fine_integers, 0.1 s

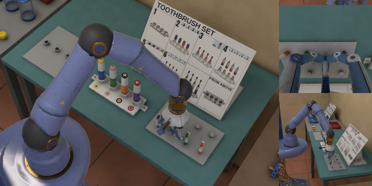R 410 -266 891, 0 0 -100, 50 86 0, 7, tips 0 -12 132, 9 6 132, -9 6 132. Base. Camera -285 -560 2186, 48 31 -82, 58 -81 4
41018,-26589,89093,-8188,-30323,1,657,0,-1192,13188,933,560,13203,-950,564,13227,0,0,0

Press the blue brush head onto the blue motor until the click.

41015,-26568,89057,-8173,-30312,-4,0,0,-5,12366,-605,-404,11804,734,-433,11766,4,6,0
